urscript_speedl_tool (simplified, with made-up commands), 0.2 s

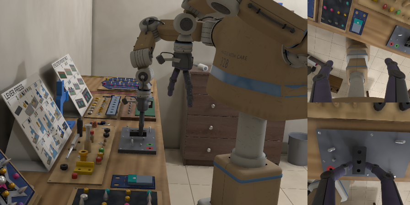R -26 511 1546, -2 100 0, -1 0 100, 25, tips 0 -21 145, 0 21 146. L 100 286 1229, 0 100 0, -37 0 93, 126, tips 0 75 146, 0 -74 147. Base. Camera 562, 1 24 97, 100 -5 0

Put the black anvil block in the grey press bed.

right: speedl(in_tool([-0.001, -0.004, 0.019, 0.00, 0.12, 0.00]), a=5)
right: rq_move(234)
right: set_thumb([0.000, 0.000, 0.000])
right: set_index([0.000, 0.000, 0.000])
left: speedl(in_tool([0.000, 0.000, 0.000, 0.00, 0.00, 0.00]), a=5)
left: rq_move(0)
left: set_thumb([0.000, 0.000, 0.000])
left: set_index([0.000, 0.000, 0.000])
set_base([0.000, 0.000, 0.00])
